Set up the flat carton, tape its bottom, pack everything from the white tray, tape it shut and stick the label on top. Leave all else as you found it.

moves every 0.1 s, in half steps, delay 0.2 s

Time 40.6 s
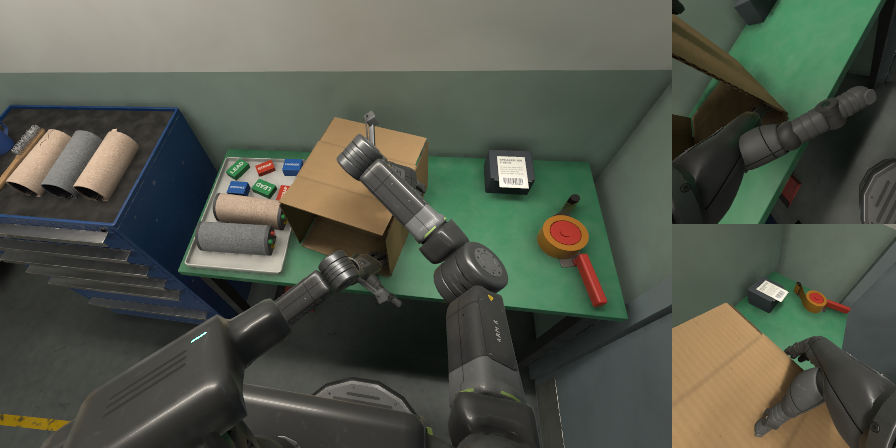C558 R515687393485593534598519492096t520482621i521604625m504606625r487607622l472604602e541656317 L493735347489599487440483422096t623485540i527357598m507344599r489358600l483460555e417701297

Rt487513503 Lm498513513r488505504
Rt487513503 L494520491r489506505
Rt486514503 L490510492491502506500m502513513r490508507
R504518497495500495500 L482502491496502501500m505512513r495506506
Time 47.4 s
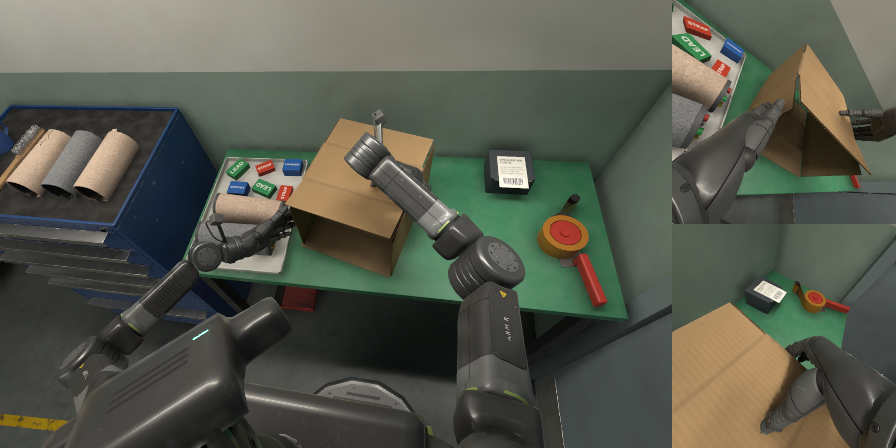C558 R518686392483593534597521491096t514486622i521606624m504606625r487607622l472604602e547653317 L454697365597520486494464407030t555396574i527356596m504346601r482355598l460377585e358677287

Ri499500500 L587496508500486498500
L585498520500488498500i501503503m501504505
Rt494505500i499499500 L581504529506488497500
Rt497505501 L574510537511488494500i501503504m502505506
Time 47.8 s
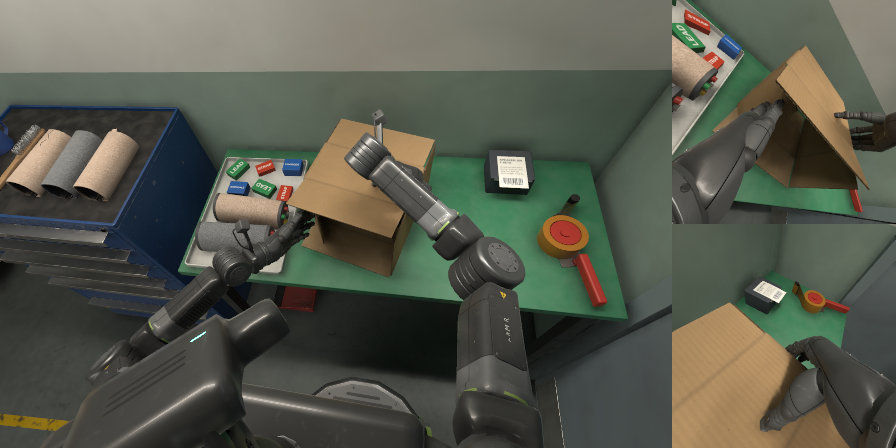C558 R518686392483593534597521491096t516488622i521607624m504606625r487607622l472604602e547653317 L469696366598520499506464407032t555396574i526354594m503344599r482355598l460377585e367686287

Rt496505501i500498501 L566520546519486492500i501503504
Rt500505501i501500500 L557530552524484489500i500501501m503506507
L546536558530482488500i500500499m503505506
Rt493507501 L534540563531482490500i500499498m503503504
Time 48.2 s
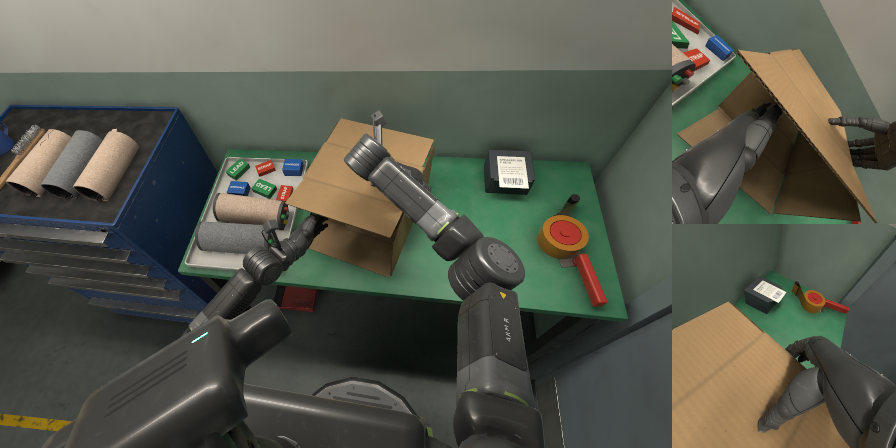C558 R518687391484593534598520491096t519486622i521606624m504606625r487607622l472604602e547653317 L482699374598516511515472405029t555396574i527358598m503346602r482355598l460377585e386699287

L519538566529480492500m502501501
Rt492508502 L505536568527480493500m501502502
Lm500500499
Rt493508502 L499502504502498500500
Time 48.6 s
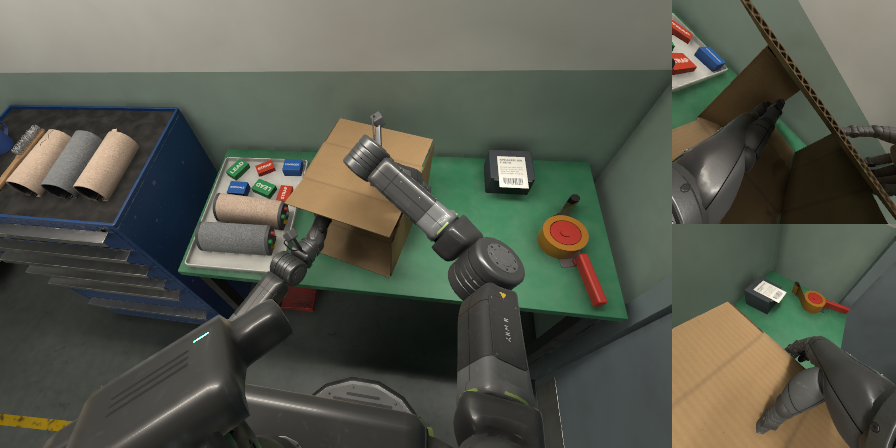C558 R518687391484593534598520491096t520484621i521606624m504606625r487607622l472604602e547653317 L488706387596505526527490404026t555396574i527357597m506352608r482355598l460377585e402704287

L492476459483512505500m498496496
L484458426467522508500m498495495
L462448409459530512500m499494494e380464502
L442448409458532514500m499495494
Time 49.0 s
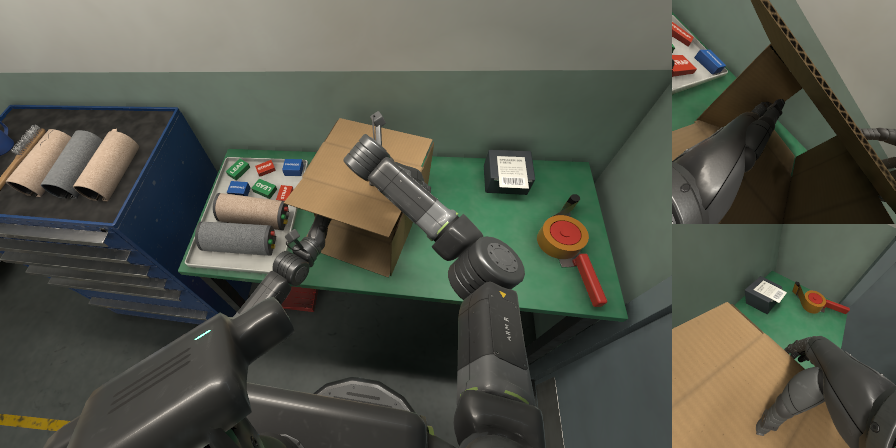C558 R518687392484593533598520491096t520483620i522606624m504606625r487607622l472604602e547653317 L487705386597507525525489404026t555396574i527357597m505353609r482355598l460377585e404705287

L422462419468530512500m500494493
L411476427479524508500
L418488444491516504500m500498498
L440494463m500501501
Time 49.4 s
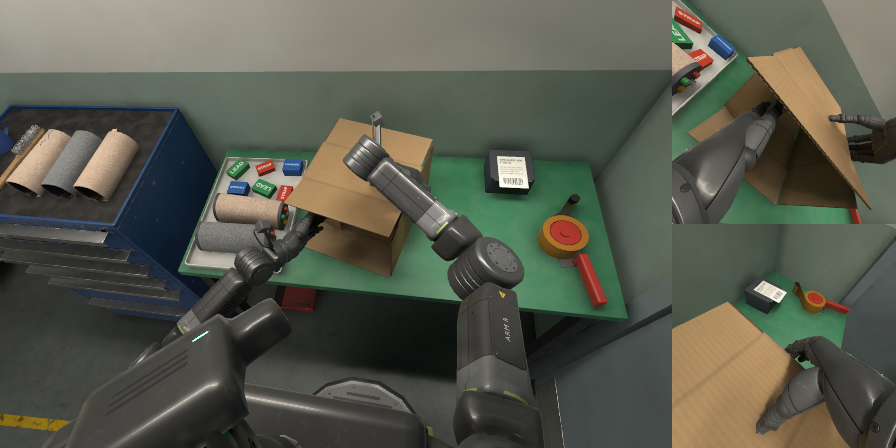C558 R518687392484593534598520491096t520484621i522606624m504606625r487607622l472604602e547653317 L475697369598518503509467406029t555396574i527357597m504346601r482355598l460377585e380695288

L468498480
Lm500501502
L502498498500502500500
hold
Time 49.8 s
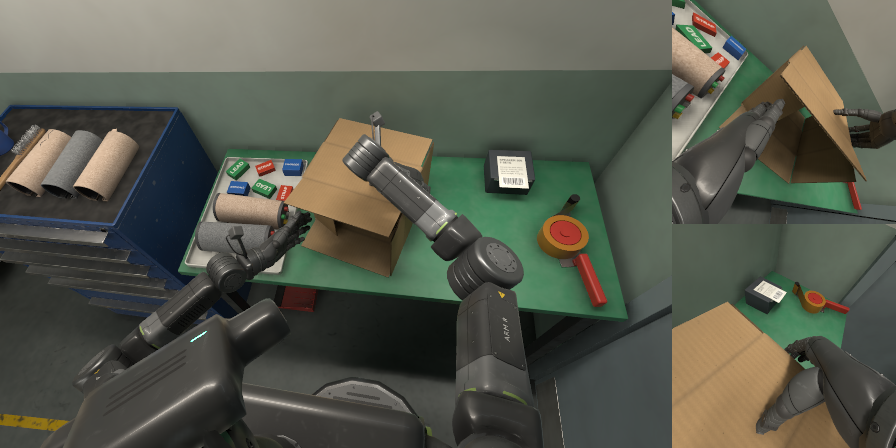C558 R518687392484593534598520491096t520484621i522606624m504606625r487607622l472604602e547653317 L464696362598519498505464407029t555396574i527357597m504346601r482355598l460377585e363684284

hold
hold
R507502495e504492501 L496496489
R515488491499500494500 L492490477
R535474479511500492500 L484480458
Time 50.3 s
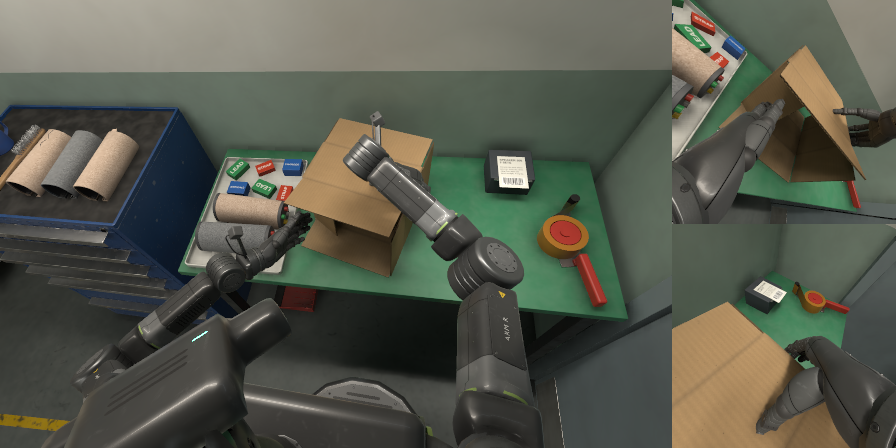C558 R518687392484593534598520491096t520484621i522606624m504606625r487607622l472604602e547653317 L464696362598519498505464407029t555396574i527357597m504346602r482355598l460377585e363683284

R554466465525502491500 L480476447
R571468454537504491500t500500501 L480476449
R574476451543506490500t501497500 L489482461
R573484454545506489500t500497500e587522445 L494490481
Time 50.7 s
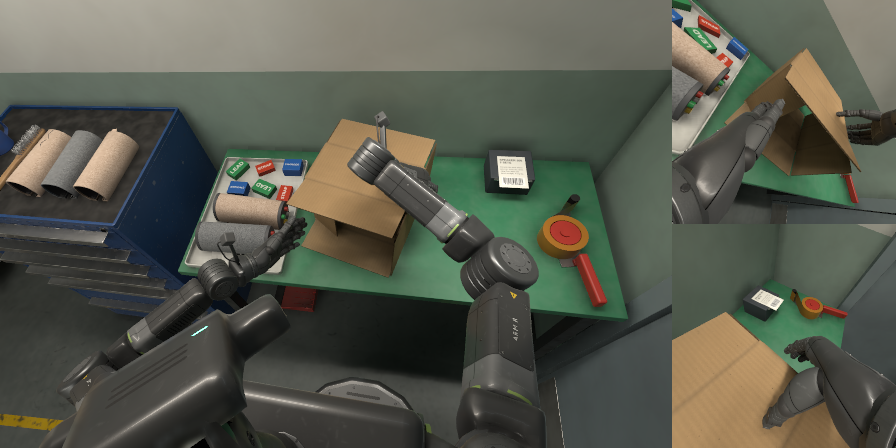C558 R523683389488591540598517492096t513492623i522606624m504606625r487607622l472604602e555653315 L460694355598519498505464407029t555396574i527357597m504346602r482355598l460377585e358681279

R571486458545506489500t500498500e583516442
R569486458543506492500e576514439
R564488459539506493500t501499500e566514439
R549490468531504494500e548508450
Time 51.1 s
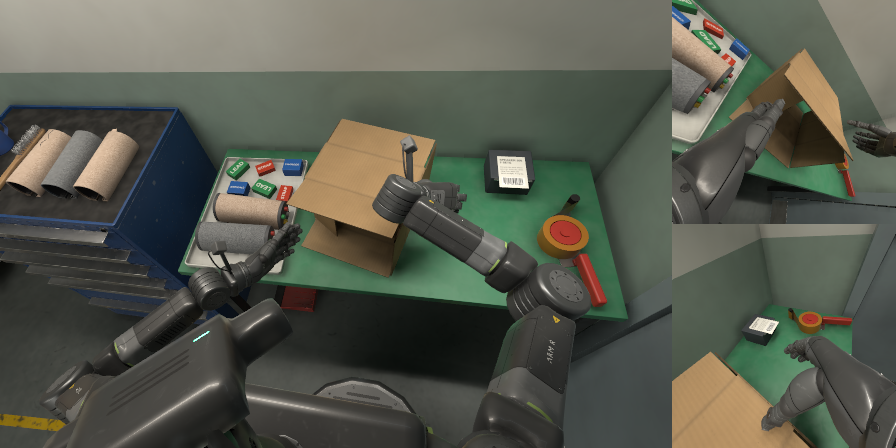C558 R538678381496575566599512493096t514489623i522606624m504606625r487607622l472604602e573658304 L458691350598519498505464407029t555396574i527357597m504346602r482355598l460377585e355678275

R533494480522504496500t501499500
R517496491
R506498497
R502500500500500500500
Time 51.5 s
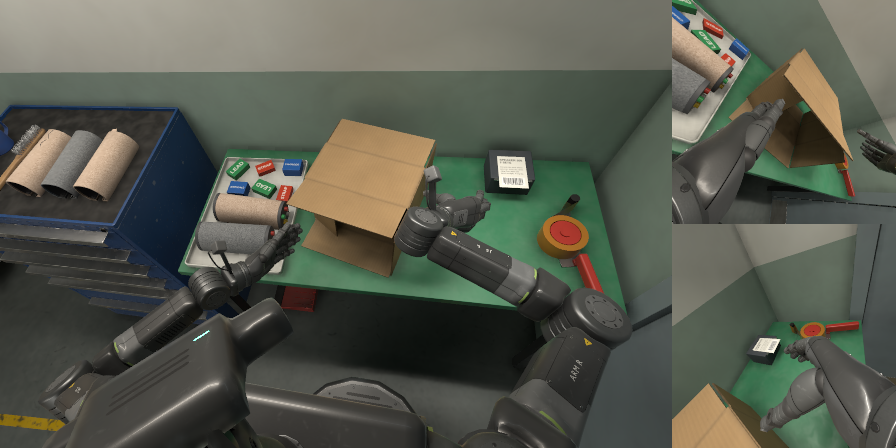C558 R548675375501558581599509492096t515488623i522606624m504606625r487607622l472604602e583660294 L459691350598519498505464407029t555396574i527357597m504346602r482355598l460377585e355678276

hold
hold
hold
L502498498
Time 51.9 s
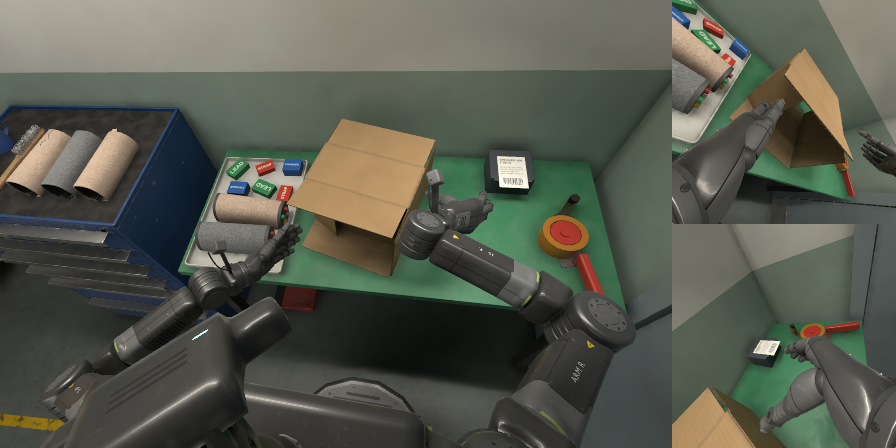C558 R549675374502557582599509492096t515487623i522606624m504606625r487607622l472604602e583660293 L459691351598519498505464407029t555396574i527357597m504346602r482355598l460377585e355678276

R502498498 L499498496
hold
hold
hold
Ri500499501
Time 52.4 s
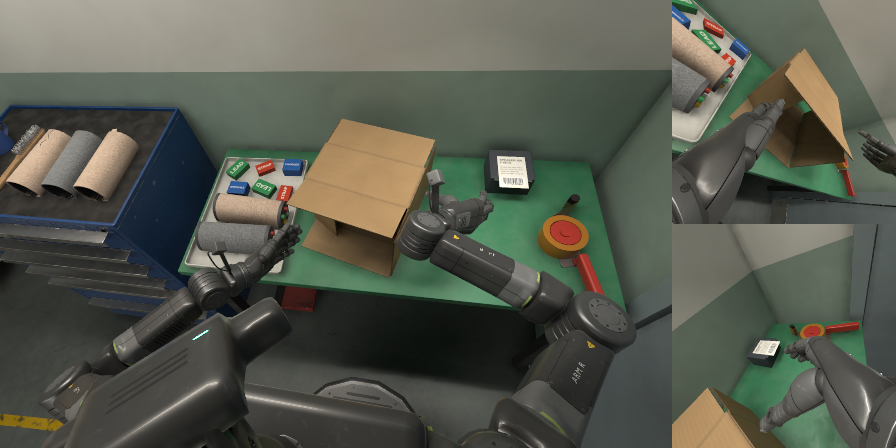C558 R549675374502557582599509492096t515487623i522606624m504606625r487607622l472604602e584660293 L458691350598519497505464407029t555396574i527357597m504346602r482355598l460377585e355678275

R502498500t517509502i500506498m500503500r500501500
Rt548539497i502519490m500516497r499508497l499502499
Rt560569479i504528483m500529491r498521491l496506496
Rt539589459i505533474m500538482r496526486l492512490
Rt500581455i504522481m500530481r496527481l491514487
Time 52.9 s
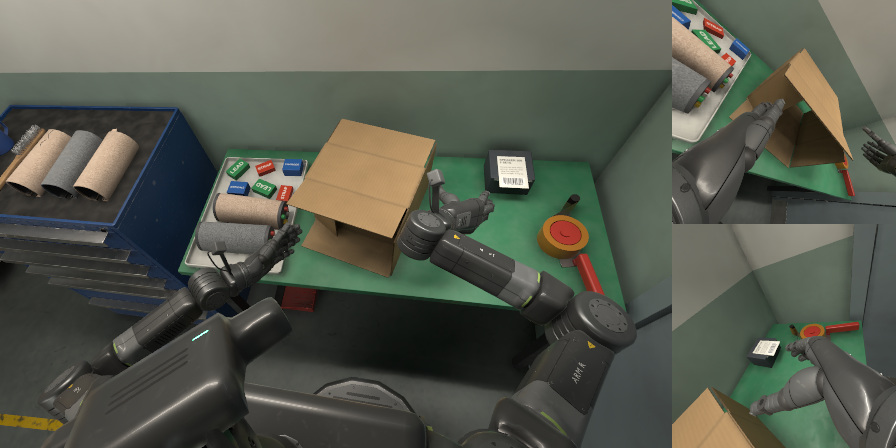C558 R549675374502557582599509492094t548507624i522616620m504616624r487611620l471605602e584660293 L458691350598519497505464407029t555396574i527357597m504346602r482355598l460377585e355677275

Rt481551470i502510489m500514489l492513486
Rt480523487i501503496m500507492r499510491l495509490
Rt489507498i500502497r499505495
R500500498502498500500t493504499 L500498502
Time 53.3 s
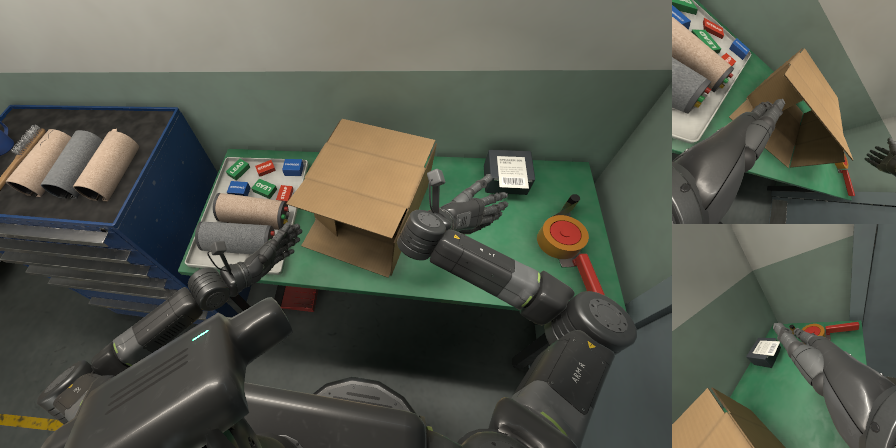C558 R549675374502557582599509491032t565598577i527641600m504650606r483641601l462618591e584660293 L458691350598519498505464407029t555396574i527357597m504346602r482355598l460377585e355677275

R491506496504494501500t496502500l499503496e500516492 L498504511496500501500
R478514494509488504500l499503497e498534480 L492514524492500500500
R459528489516478509500t499501499e497556462 L485524548489498498500
R442538487523466514500e497572442 L479526571491496496500
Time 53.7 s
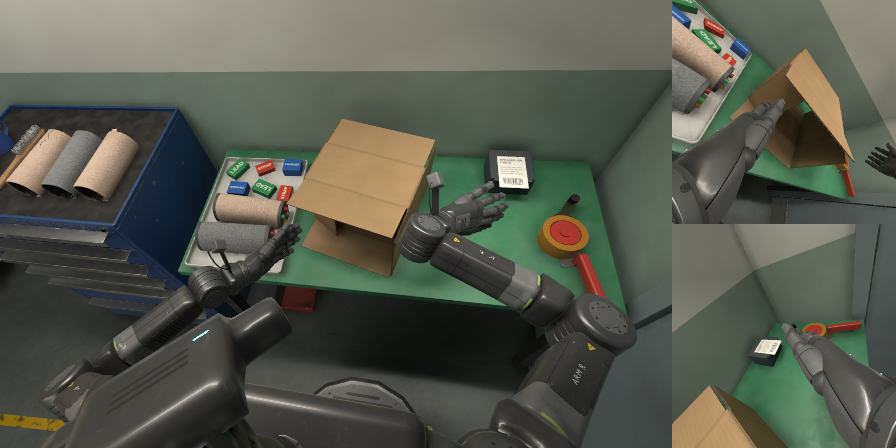C558 R548676374499556583599510494029t556603576i526640601m504653602r482645597l461620588e584661292 L458692352598519497505463407029t555396574i527357597m504346602r482355598l460377585e355677276

R430548483527460515500l500502497e494584426 L476518590499496496500
R426548484532458516500l500501498e488586417 L478502598511496496500
R424550484532458516500l500500499e481582412 L487484600524496496500
R426550484532456516500l500499501e475578409 L494478599530496496500
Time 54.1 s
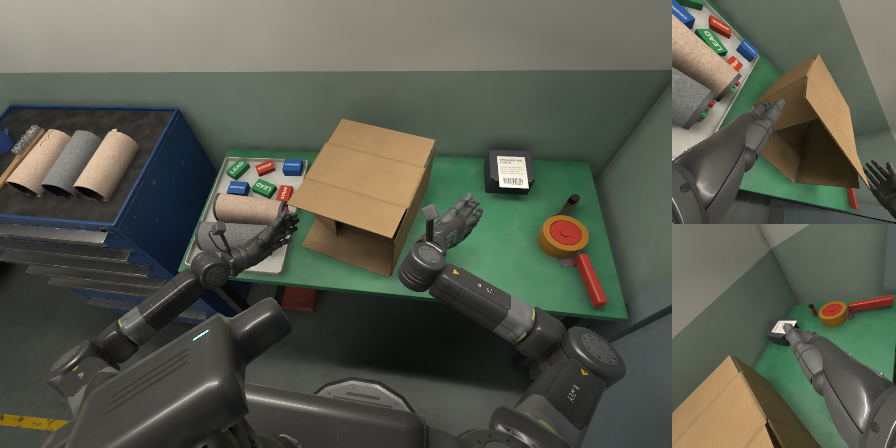C558 R535683372476542588597517519028t555604575i526640601m504653602r482645597l460623585e583674282 L454696366599516498505460409029t555396574i527357597m504346602r482355598l460377585e356675284

R428548485532458516500e469568412 L506488597530500496500
R432546486530460517500e463560424 L515506589524502496500
R447536490521470512500e462546442 L517516566515502493500
R466526492514480508500e465534458 L514516540507502495500
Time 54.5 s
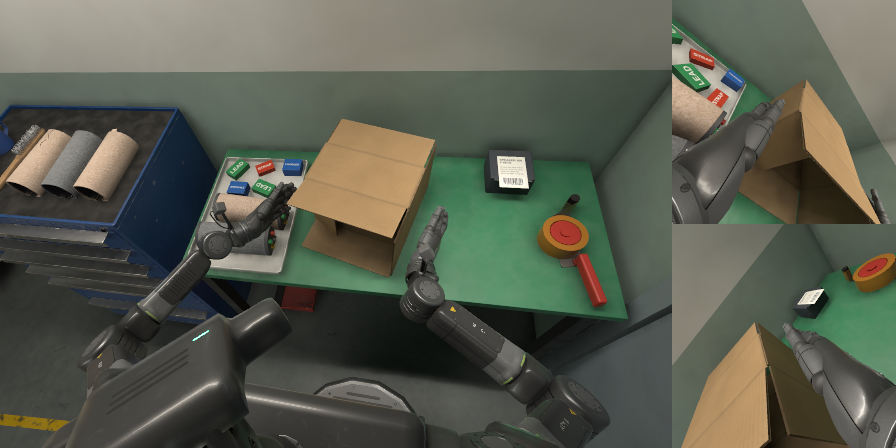C558 R519692369447519583585519549028t555604575i526640601m504653602r482645597l460623585e578689265 L453694386599513502505477403029t555396574i527357597m504346602r482355598l460377585e364681293

R483510497507490505500e479518477 L505510517
hold
L500500500500498500500
hold
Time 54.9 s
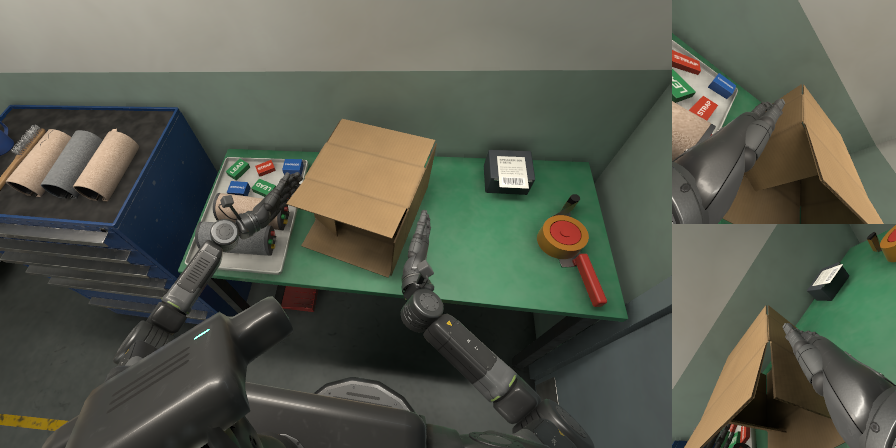C558 R512696368436509576577519562028t555604575i526640601m504653602r482645597l460623585e572696256 L456696394600509500502481402029t555396574i527357597m504346602r482355598l460377585e377688298

hold
hold
R504504511e488508500 L508502509
R505510528e472516501 L518508521
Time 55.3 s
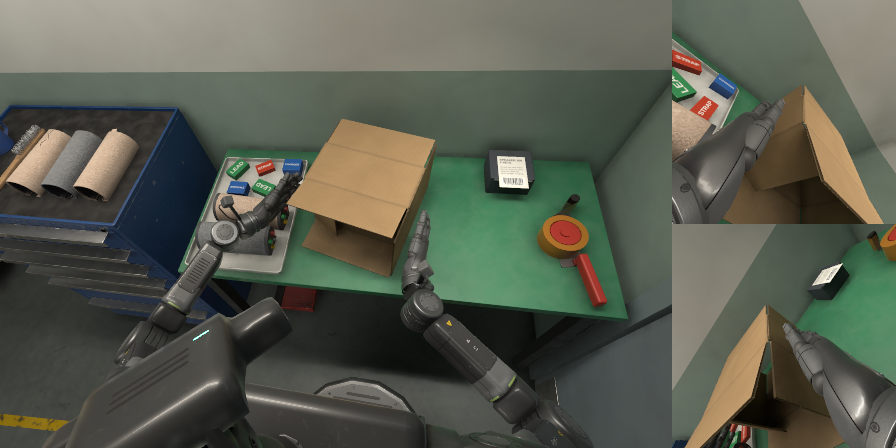C558 R512696368436509577577519561028t555604575i526640601m504653602r482645597l460623585e571696256 L456696394600509501503481402029t555396574i527357597m504346602r482355598l460377585e377688298

R510520551e451526509 L536520540
R509524570e437528522 L549528552
R501524567e432526529 L555524544
R486516554e436518528 L554516524
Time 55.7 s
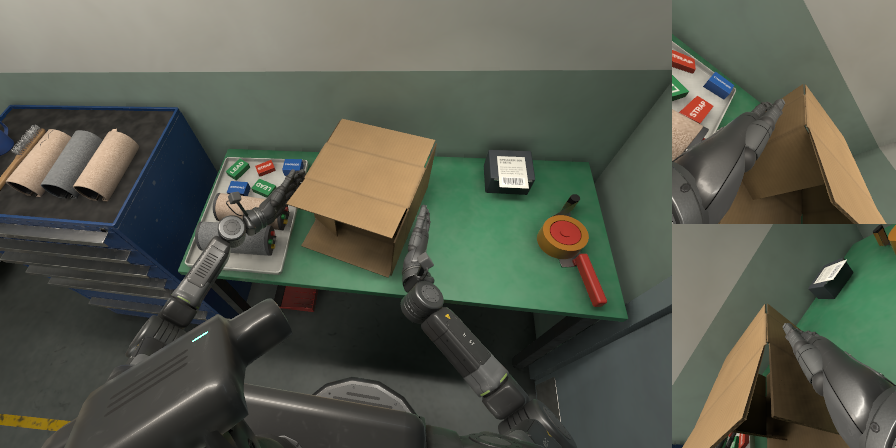C558 R513699375436509576577519562028t555604575i526640601m504653602r482645597l460623585e566699257 L460699399600509501503481402029t555396574i527357597m504346602r482355598l460377585e382689301

R476506533e452512523 L544506504
R475500517e467506519 L531500490
R479498508i500503496e480504512 L518498488m500499499r500499499
R484496503e491500508 L518496486i500499500m500499499r500500499
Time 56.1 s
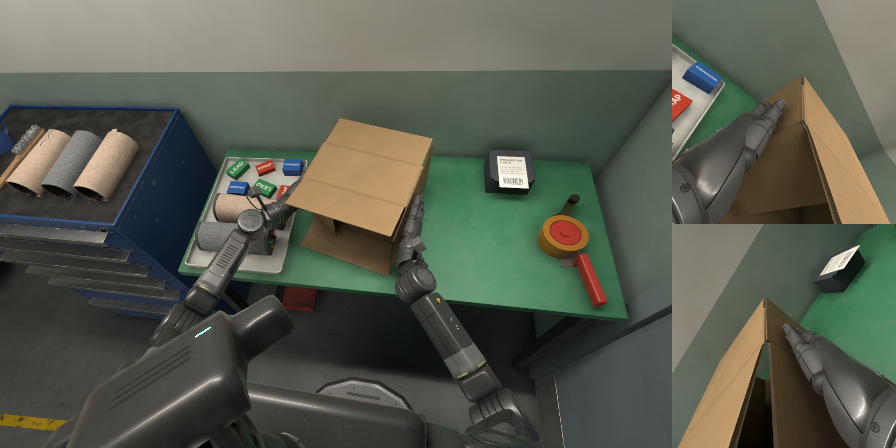C558 R511702385436509577577519561029t555604575i526642599m504653602r482645597l460623585e555703262 L470702404600509501503481402030t555396574i527357597m504346601r482354597l460377585e392691307

R493484497498496502500i500501498 L517486481498500500500i500500501
R500472490496492503500i500501498 L519474472494498501500i500501502m501501501r500501501
R505460485491490504500i500501498 L524462465489496504500t501501501m501502502r500503503l500502502
R507454482487488505500i501501497m501500501 L525454461485496505500l500502503e449462512
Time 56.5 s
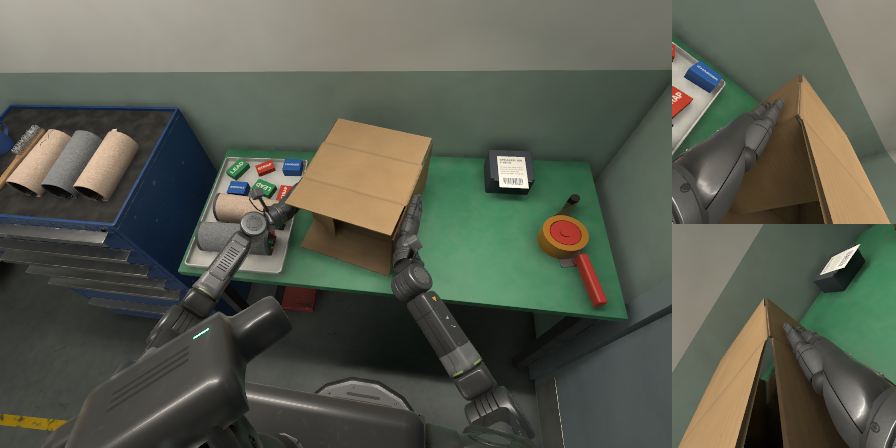C558 R510701385437510577577520561029t555604574i526643597m504653601r482645597l460623585e553703264 L471701403599510504506481402031t555395573i527354594m504344599r482353594l460376583e391690306

R505452485485488505500i501500497 L523450459485496505500m501502502r501503504e470480502
R507450484483488505500t501499501 L525450461483496505500m501504504e495502493
R511440484473486509500i501499499m500499501 L529438460473494507500t501502502i500502502m501505505l500501502
R515428485464484513500i500500499 L533428457463492509500t502502502r501504505l500501501
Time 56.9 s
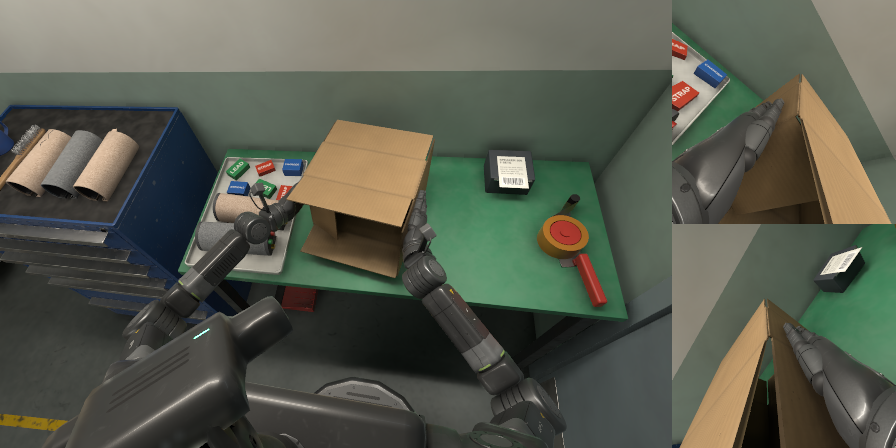C558 R513693382432514572573528563030t555604574i527644596m504654601r482646597l460623585e565698266 L473694397599514508512472405031t555395573i527354595m504344599r482353595l460376584e381684307

R514428487456482515500i500501501e576408557 L531424459458490512500i500502503m500504504l501502502
R512436490454482513500i500500502r501499501 L530430464456490513500t502502502i500504504m500504504
R509444494453484511500m500498502 L529438470455492511500m500504504
R507450497453484511500t501499501 L528446474455494509500i500502502m500504504r500503503
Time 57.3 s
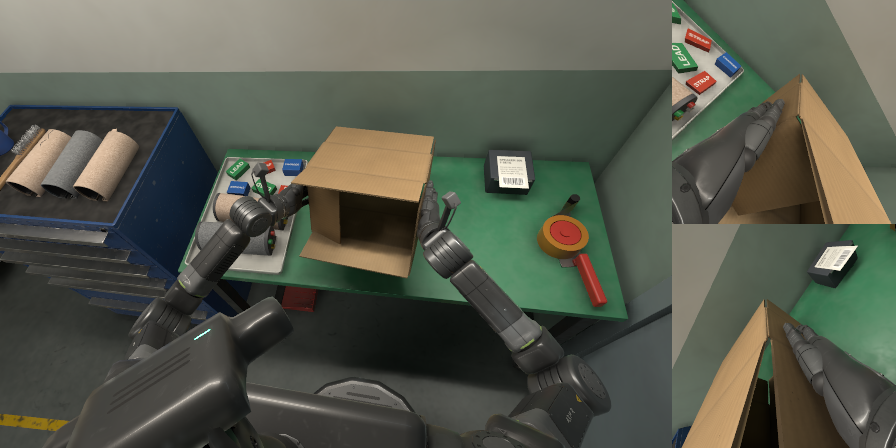C558 R517681379425524562564550558031t555604574i527645595m504654601r482646596l460623584e579684274 L476682391596525512523450416030t555396574i527355596m505346601r483354597l460378586e384685309

R504456499453486511500r500498502 L525454479454496507500i499503503
R503464504453488511500m500498503 L525460483452496507500t501501501m499503504l500500499
R499472506453488511500i499499501 L522470490452498505500l500500498
R498480511453490511500r500497503 L522478498452498505500l500499498
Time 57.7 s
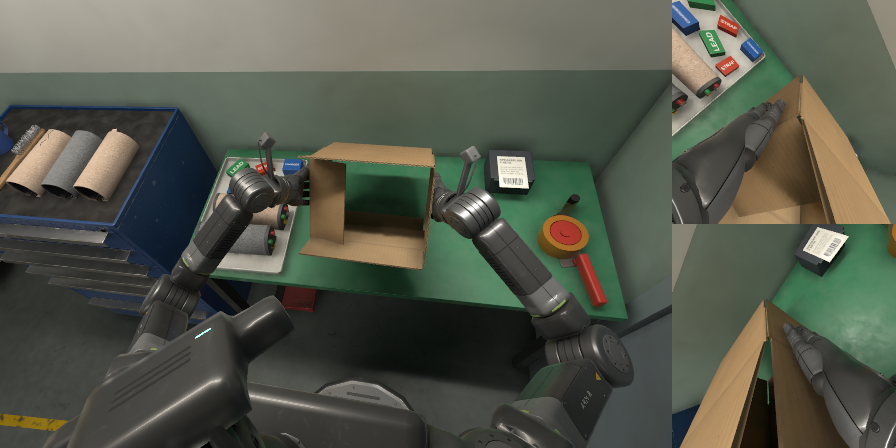C558 R521673379419536547556571543030t556604574i527644596m505654601r483646596l460623584e585670283 L479673388593536510534430437029t555396575i527357597m505347602r482356598l461379587e390678319

R496488513453492511500i499498502l499499502 L521486504452500505500t501500500i500503504m499504505l500499498
R495496515453492511500m499498502e467458559 L520492506452500505500m499503504l500499497
R491506518453494511500r500497504e464454558 L518502511452502503500i500503503l499498496
R492514522453496511500l500497503e456456557 L517512515452502503500l499497495
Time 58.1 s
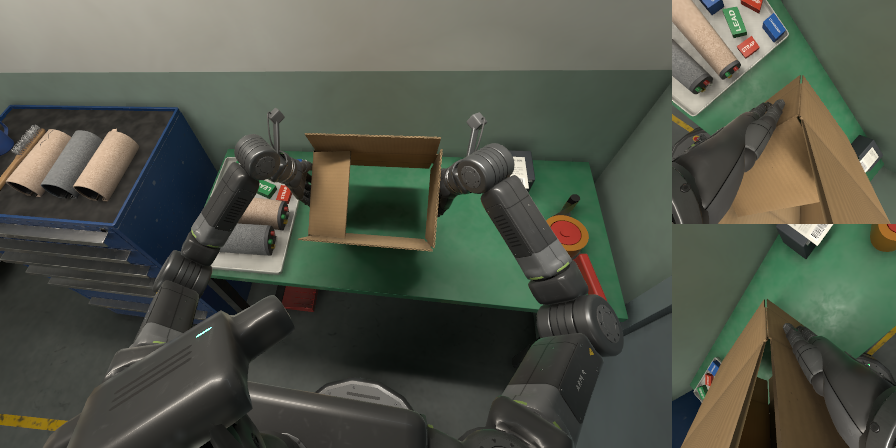C558 R523670381415542531549584520030t556604574i527644596m505654601r482645596l460624585e581662294 L481671388590544500541416464029t555396575i527357597m504347602r482355598l460378587e399669329

R490524522453498511500m500497503l501496504 L516520519453502501500t502501501l499497494
R490532522453498511500m500497504 L516528519453502501500l499497494
R489542518457498510500m500497503r500497503l500500499 L515540515458502502500i500504504l500497493
R488544514465498509500i500498503 L516544511464500501500t500500501l500497494e552460519
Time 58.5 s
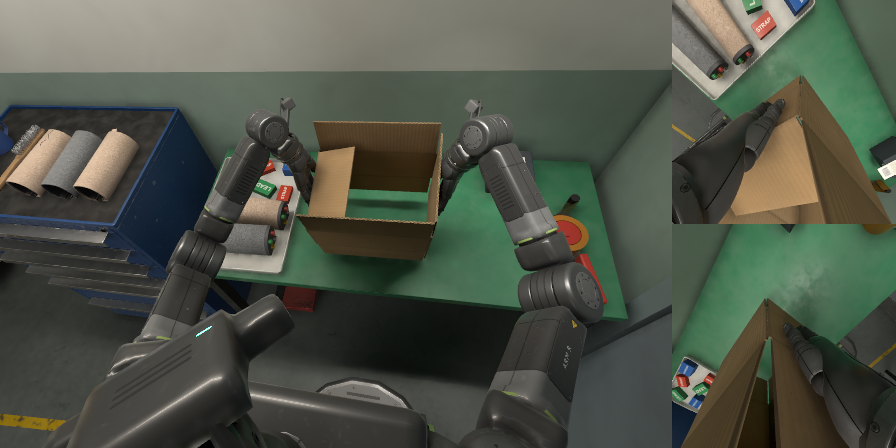C558 R524674385412545516544589493030t556604574i527644596m504654601r482645598l460622587e574654305 L481675392588546486545411493030t557397575i527356596m504346601r482354596l460376584e409661335

R489536506479498506500 L515534503477500498500i500504505l500500499e528472509
R488520500l500501499 L510516498i500503504m500504505r500504505l500501503e509486504
R499504494i500498502 L499500496t502501500i500504505l500502504e492492501
R513496491i500498502m500497504 L483494497t501501500m500504504l501503505
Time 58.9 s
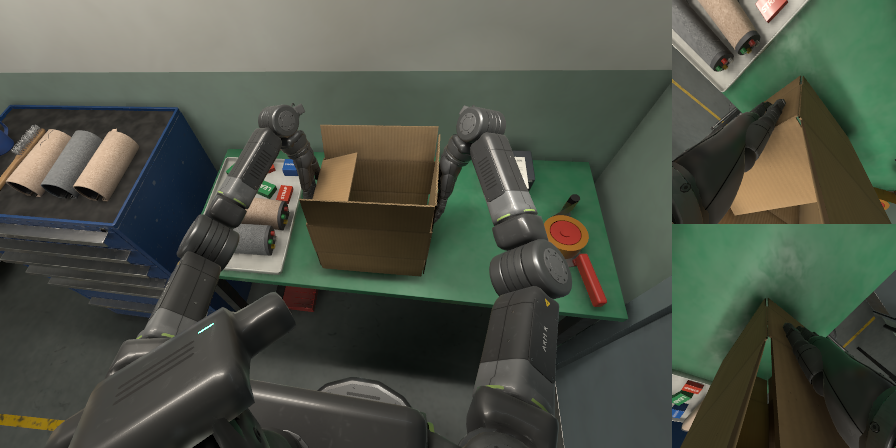C558 R525683388410544506541587474030t556604574i527644597m504653601r482644598l460622585e563649313 L482683395586545476549413512030t556396575i527356596m504346601r482354596l460374580e418653339

R535482489r500498502 L464478503t499500500m500503503
R551468488r500500501 L448466506m500503503
R547462489t500500499i500501499m500501498r500502498 L454460505t499499500i500497497m500498498r500498498
R527466491m500503497r500502498 L472466501i500496496m500497497r500497497
